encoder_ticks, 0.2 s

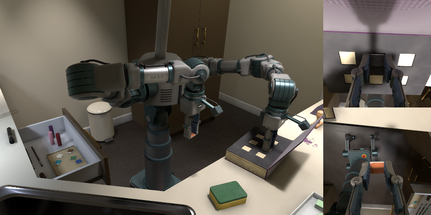R joints 143 50 -113 121 122 -88 64, 383 -204 290, -1 0 -100, 0 -100 0, 25. L joints 110 13 -94 73 103 -92 61, 566 20 218, 0 0 -100, 2 -100 0, 25. Torso joints 264. Base. Camera 812 -763 743, -64 62 -46, 70 72 0
3677,2618,759,3426,3435,1046,2779,25,3302,2197,976,2882,3216,997,2740,25,264,0,0,2048

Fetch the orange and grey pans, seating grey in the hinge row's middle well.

3677,2618,759,3426,3435,1046,2778,15,3300,2198,975,2882,3215,997,2746,40,264,0,0,2048
